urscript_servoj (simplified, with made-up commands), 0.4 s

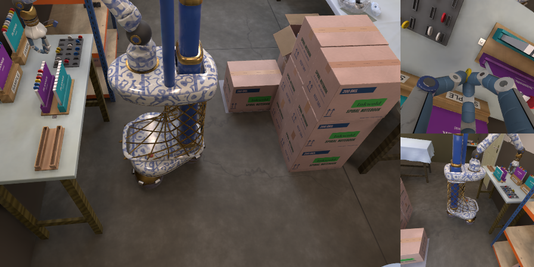R joints 15 28 7 100 -5 52 -93, 518 -87 929, 0 -1 -100, 7 100 -1, 0, tips 0 -9 146, 5 5 144, -5 5 145. Torso joints 513. Base. Camera -18 1177 1915, -12 -58 -80, -99 12 6
servoj([0.2703, 0.4934, 0.1140, 1.7524, -0.0806, 0.9018, -1.6170])
rq_move(255)
set_thumb([0.000, -0.009, 0.146])
set_index([0.005, 0.005, 0.144])
set_middle([-0.005, 0.005, 0.145])
set_torso([0.513])
set_base([0.000, 0.000, 0.0000])

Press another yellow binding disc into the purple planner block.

servoj([0.1216, 0.4459, 0.1674, 1.7666, -0.0901, 0.9424, -1.4735])
rq_move(184)
set_thumb([0.000, 0.021, 0.124])
set_index([-0.026, -0.015, 0.112])
set_middle([0.027, -0.016, 0.111])
set_base([0.000, 0.000, -0.0001])
